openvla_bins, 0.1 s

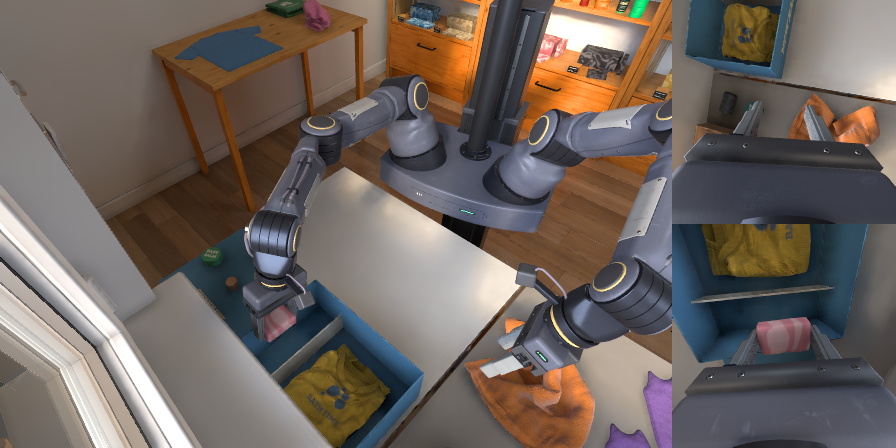R -116 191 779, -8 78 61, -71 39 -59, 70. L 257 206 631, -41 55 73, 63 -40 66, 60. Base. Camera 814, -6 -69 -72

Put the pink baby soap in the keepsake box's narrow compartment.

128 136 133 128 128 129 152 128 128 128 128 128 128 140 128 128 128
